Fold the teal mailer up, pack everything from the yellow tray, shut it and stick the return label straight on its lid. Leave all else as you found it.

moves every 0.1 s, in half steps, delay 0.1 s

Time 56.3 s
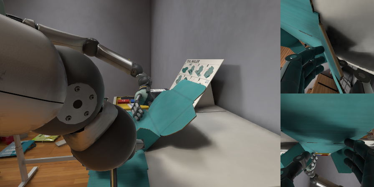C513 R484559337490561579402508482070t500455645i523543647m500542646r477543647e435479237 L503560402494547412593535512009t500516645i523485647m500489647r477488647e433484468

Lm500505500r500505500
Lm500505500r500505500
Lr500505500
Lt500489496i500507498m500505498r500504498
Lt500478490i500513495m500510494r500509495
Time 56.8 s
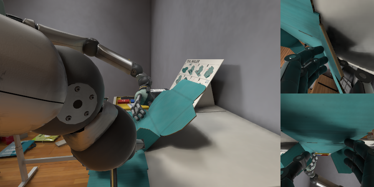C513 R484559337490561579402508482070t500455645i523543647m500542646r477543647e435479237 L503560402494547412593535512005t500517645i523484647m500495647r477495647e433484468

Lt500478489m500510494r500508495
L496498501t500483491m500511494
L489496501t500483491i500513495m500515493r500504498
L482490499501500496500t500481489i500514494m500516492r500506497
L475490499502500486500t500479488m500517491r500507496
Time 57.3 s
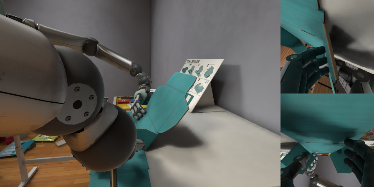C513 R484559337490561579402508482070t500455645i523543647m500542646r477543647e435479237 L502559401493547412593535512000t500511642i523489645m500495646r477500643e432483469

L473490498502502471500t500478488i500512495m500517492r500509496
L473492498506502454500e459482550
R498498499 L473494498507500442500e449482556
L475496499506498439500
L479500500506500445500
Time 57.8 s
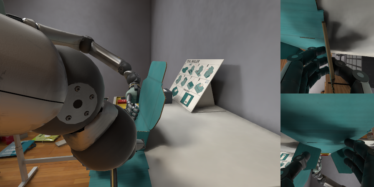C513 R484559337490561579402508482070t500455645i523543647m500542646r477543647e435479237 L496557401511550414599498512000t500510642i523490645m500495646r477500643e422479482

L487500500504500468500
hold
L498500499501500498500
hold
Ri500501500m500501500
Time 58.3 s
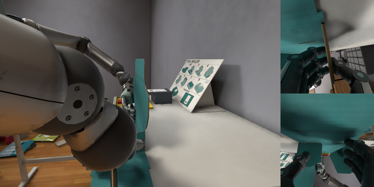C513 R484559337490561579402508482070t500455645i523543647m500542646r477543647e435479238 L494557401521549415597478511000t500510642i523490645m500495646r477500643e415479487

Rt500491501i500510501m500510501r500510501 Lm500517491r500509495
Rt500471497i500528498m500530498r500528498
Rt500456489i500542492m500548489r500547489
Rt500454482i500542487m500546484r500545484
Rt500466483i500535483r500531485
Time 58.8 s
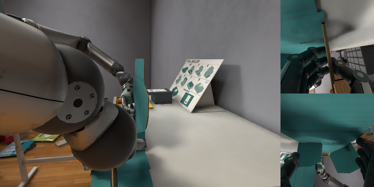C513 R484559337490561579402508482126t500426642i523575644m500579643r477578643e435479237 L494557401521549415597478511000t500510642i523490645m500495646r477500643e415479487

Rt500480487i500521487m500516489r500517489
Rt500489492
Rt500495495
Rt500496496 Lt500479489r500510494
R498504508r500501499
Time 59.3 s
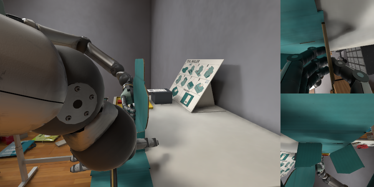C513 R484559337490561579402508482126t500399626i523602629m500601629r477601629e435479237 L494557401521549415597478511000t500510642i523490645m500495646r477500643e415479487

R499516523500496500500
R499524537500494500500
R497518545
R493508542
R492500533501500498500
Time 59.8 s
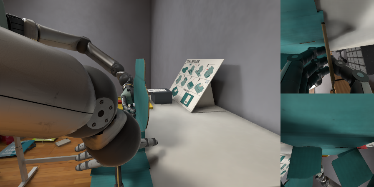C513 R484564345488561579403508479126t500398625i523602629m500601629r477602629e439482242 L494557401521549415597478511000t500511643i523490645m500495646r477501643e415479487

R495498522t500503502i500497502m500497502r500497502
R500494513500500500500t500505505i500494504m500494504r500494504
R505492506r500500501
R505492506499502502500t500504504i500494503m500494503r500502499
R505492506t500505505i500495503m500495503
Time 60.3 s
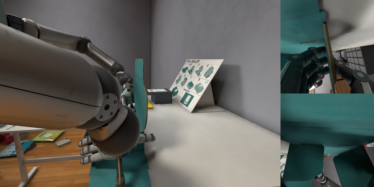C513 R484563349488560579403508479126t500401629i523597632m500596633r477602629e441483245 L494557401521549415597478511000t500511643i523490645m500495646r477500643e415479487

R505492504t500506505i500495503m500495503 L498500499
R503494503t500506505i500495504m500495504
Rt500507505m500496503
Rt500506505i500495503m500495504
Rt500506504i500493504m500499500
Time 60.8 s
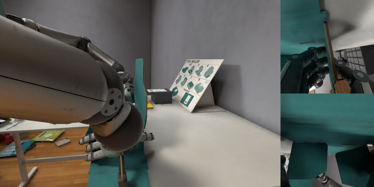C513 R485562350488560579403507479126t500409635i523590637m500590636r477603628e442482245 L494557401521549415597478511000t500511643i523490645m500495646r477500643e415479487

Rt500506504i500498501m500499500
Rt500508505 Li500510496r500511494
Rt500505504
Rt500502501i500497502m500497502r500498502
Rt500503501i500495503m500496503r500497503
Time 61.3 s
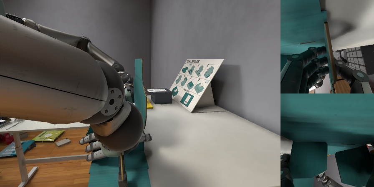C513 R485562350488561579402507479126t500415640i523589637m500590636r477603628e442482245 L494557401521549415597478511000t500511643i523490645m500495646r477500643e415479487

Rt500505502i500492504m500493504r500494504 Lt500487494i500506497m500510495r500507496
Ri500493504r500494504 Lt500498499i500501499m500502499r500501499
Rm500495503 Lt500501500i500499500m500499500r500499500
Rt500504502r500499500 Li500499500
Rt500505503i500494503m500496502r500501499 Lt500501500i500499500m500499500r500499500
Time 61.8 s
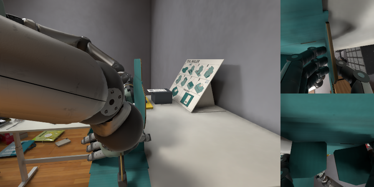C513 R485562350488560579402507479126t500417640i523586639m500587638r477598632e442482245 L494557401521549415597478511001t500513643i523489645m500494646r477499643e415479487

Rt500506503i500493503m500495502 Li500498500m500499500r500499500
Rt500506503r500498502 Lt500502500i500496500m500496500r500497500
Rt500507503m500496502r500497502 Lt500502500i500498500m500497500r500497500
Ri500495503r500497503 Lr500498500
Rt500508504m500495503r500497502 Lt500502500i500499500m500497500r500495501
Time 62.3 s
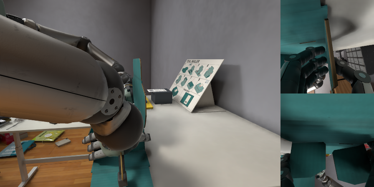C513 R485562350488561579402507479126t500419641i523584640m500585639r477596633e442482245 L494557401521549415597478511006t500515643i523487645m500491646r477496643e415479487

R498498499t500508504i500493504 L497496510500498506500t500504501i500497501m500492500r500489502
Rt500508504r500497502 L494488532498498520500t500506501i500495501m500491500r500487502
Rt500509504i500491504m500494503 L492480560496498526500t500505501i500496501r500490502
Rt500510504r500498501 L489480582t500507501i500494501m500493501r500491502
Ri500490504m500493503r500498501 L484482591t500504501i500496501m500496501
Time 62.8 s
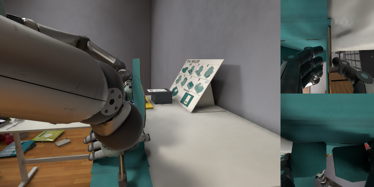C513 R485562350488560579402507480126t500421642i523584641m500585640r477594635e442482245 L493555410516550415599491513020t500520644i523482646m500482646r477483646e414477488

Rt500511504i500489504r500498501 L484486585500500500500t500507501i500494501m500494501r500493501
L488490565500496508500t500503500i500497500m500497500r500497500
Rt500512505i500488506m500493504r500498502 L492498525496486526500t500506500i500495500m500495500r500495500
Rt500512505i500487506m500492504 L492506491493480542500t500502500i500498500m500498500r500498500
Rt500514506i500485507m500491505r500497502 L493508481492478546500t500505500i500495500m500495500r500495500
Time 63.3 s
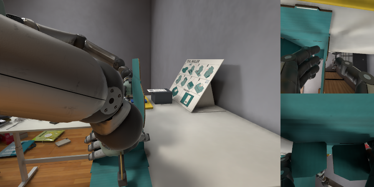C513 R485562350488561579402507480126t500422643i523584640m500584640r477591636e442482245 L490553425515550415598504520033t500527645i523476647m500476647r477476647e407475493

Rt500516506i500483507m500489505r500495502 L497504482492476546500t500502500i500498500m500498500r500498500
Rt500517506i500481508r500495502 L497506482492474548500t500506500i500495500m500495500r500495500e513510491
L499504483492476548500t500502500i500498500m500498500r500498500
Rt500518506i500479508m500489504r500497501 L501504484492476548500t500505500i500495500m500495500r500495500
Rt500519506 L503504484494480540500t500507500i500493500m500493500r500493500
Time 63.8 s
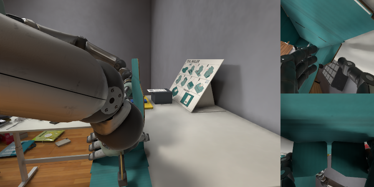C513 R485562350488561579402507479126t500424643i523584641m500582641r477586639e442482245 L490555421513550414582543537042t500531645i523471647m500471647r477471647e409478491

Rt500520506i500478508r500497501 L501500490498490520500t500506500
Rt500521506i500477508m500488505r500498501
Rt500522507i500476509r500498502 L498498501500498500500
hold
Rt500523507i500475509m500487506r500496502
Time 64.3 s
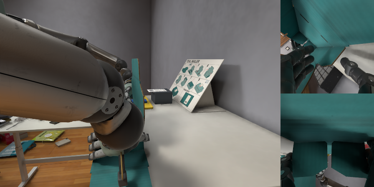C513 R485562350488561579402507480126t500424644i523584641m500582641r477584640e442482245 L491555419512550414569558543054t500537645i523465647m500465647r477465647e410479491

hold
Rt500525507i500474509m500486505r500494502
L497496497
Rt500526507i500473509m500486505r500495502
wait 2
Ri500472509m500487505r500495503 L498498493t500502500i500497500m500497500r500497500
L497500489i500498500m500498500r500498500
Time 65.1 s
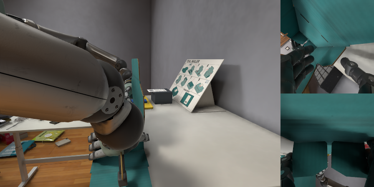C513 R485562350488561579402507479126t500424644i523584641m500582641r477582640e442482245 L490555419512550414569558543055t500537645i523465647m500465647r477465647e410479491

L497500489t500505500i500495500m500495500r500495500
Rt500525507r500493503 L497500491500498500500t500501500i500499500m500499500r500499500
L490498493t500504500i500496500m500496500r500496500
L478498497t500505500i500496500m500496500r500496500
L463500497
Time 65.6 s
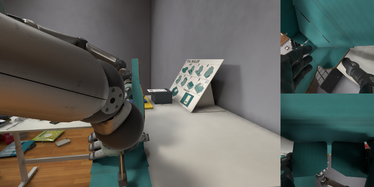C513 R485562350488561579402507479126t500424644i523584641m500582641r477582641e442482245 L490555417512550414569558544061t500540645i523461647m500461647r477461647e409480491

Rm500488505r500493504 L452504494t500503500
L446502484
Rt500524507r500491504 L450498472501498502500
L463494457507490517500
L475492444511482531500
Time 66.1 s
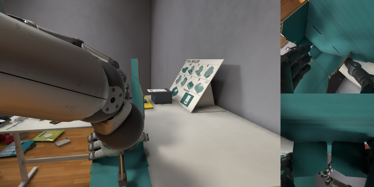C513 R485562350487561579403507479126t500424644i523584641m500582641r477582641e442482246 L478556413513551415568558545070t500545645i523458647m500458647r477458647e401480496

L485494439509488524500
L492496439503496509500e530500484
Rt500523507i500471510m500489505 L501498444
Rr500490505 L509498444
L518498447t500496501
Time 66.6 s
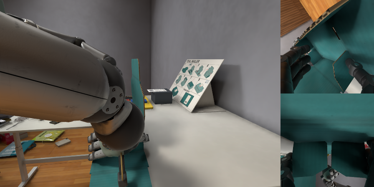C513 R485562350487561578402506479126t500424644i523584641m500582641r477581641e442482246 L475555400512558419554564554072t500547645i523458647m500458647r477458647e405479494

L527498458498500499500t500495501
Ri500472509m500491503 L530498470500490500500t500496500
L529500475504480501500
L525500479510474501500
L525498480514472502500
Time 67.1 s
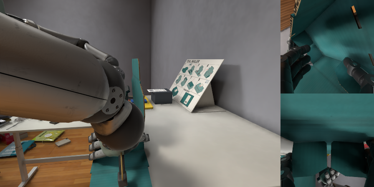C513 R485562350487561579402507479126t500423643i523583642m500581642r477581642e442482246 L482555388517559421550564558068t500543645i523458647m500458647r477458647e412482489

Rt500523507r500489505 L516498488510482503500
L502498499502496501500t500501500
L475498520492522498500
L450498539485540495500t500502500
Rm500493503r500488505 L449498551487532496500t500502500
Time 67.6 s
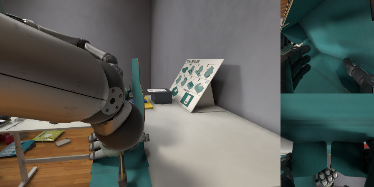C513 R485562350487560579402507479126t500423643i523583642m500581642r477581642e442482246 L485555386524563427542561567067t500542645i523458647m500458647r477458647e413482488

L456500555t500502500e463488526
L470498558e468486524
L481496561e466486521
L479484569494498505500e461486524
L467472574490494512500
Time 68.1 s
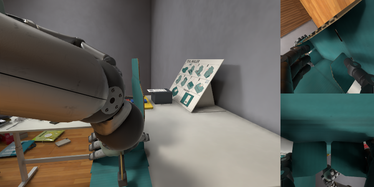C513 R485562350488560579402507479126t500423643i523583642m500581642r477581642e442482246 L474555402512557419554564554069t500544645i523458647m500458647r477458647e403479495

L448474568490492514500
Rt500522507i500472509r500487505 L435482555488492513500
L424494542488492513500
L418502527490492514500
L419508504490492514500
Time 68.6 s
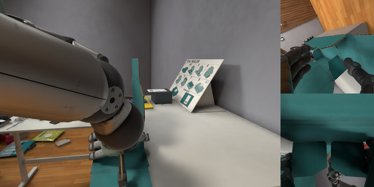C513 R485562350488560579402507479126t500423643i523582642m500581642r477580642e442482245 L460550418512551415543575550069t500544645i523458647m500458647r477458647e384476503

Rm500494503 L426510488488494511500
L454506486493496508500
L483502495
L498500499500500500500
Rm500495502r500487505
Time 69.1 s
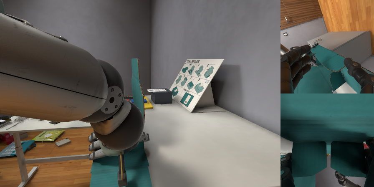C513 R485562350488560579402507479126t500423643i523582642m500581642r477580642e442482246 L446551418513546412533582547069t500544645i523458647m500458647r477458647e373476505

L500500494
L505502464494496505500
L509504436491494510500
L517504457493496508500
Rt500522507i500472509m500496502r500486506 L528500496
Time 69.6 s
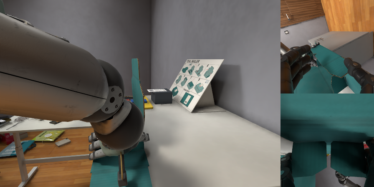C513 R485562350487561579402507479126t500423643i523582642m500581642r477579642e442482246 L447552411513543411529584545069t500544645i523458647m500458647r477458647e376478504

L538500514e533498494
L547502510e543502490
L552502499
L554500487
L550498474
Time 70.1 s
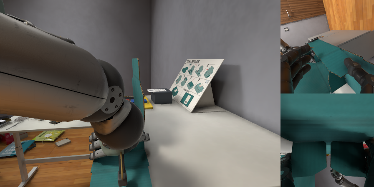C513 R485562350488560579402507480126t500422643i523582642m500581642r477579642e442482246 L458553411513542410528585544069t500544645i523458647m500458647r477458647e386480502

L544498465
L534498456
Rm500497501 L524498449
L511498445
L501498444
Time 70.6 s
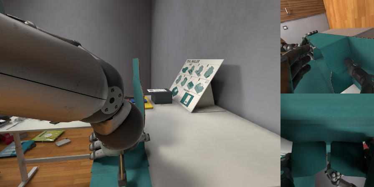C513 R485562350488560579402507480126t500422643i523582642m500581642r477579643e442482245 L469553402513543410528585544070t500545645i523458647m500458647r477458647e397483497

L491498449
L482498455
L477498466
L475500471e505500497
L477500478
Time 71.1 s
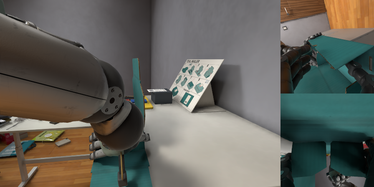C513 R485562350488560579402507480126t500422643i523581642m500581642r477579643e442482245 L467553389513543410528585544070t500545645i523458647m500458647r477458647e400486495

Ri500472508m500498500r500486505 L480500483
L486502491
L496502501
L514504517t500499501
L531506535
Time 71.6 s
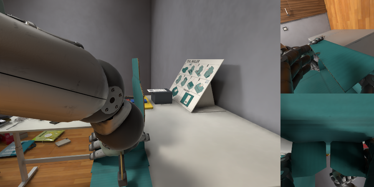C513 R485561350488560579402507479126t500422643i523581643m500581641r477578643e442482246 L463553386513542410528585544070t500545645i523458647m500458647r477458647e400486495

L533504550
L522504557t500499500
L506502562t500500499
L493498563
R494502500501502498500 L487484569501496509500
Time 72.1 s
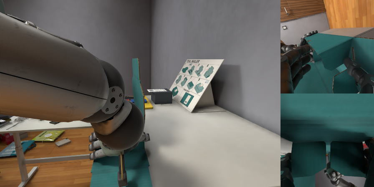C513 R485562350487560579402507479126t500422643i523581642m500581641r477578643e442482246 L469555399513542410528585544069t500544645i523458647m500458647r477458647e399484496

R490502499 L483472574503492518500
R486502498499502498500 L475470574502492520500
R486502498498502499500 L466478571502492520500
R486502498500502500500 L455488566502492520500
R486502498501502498500 L446496561502492520500
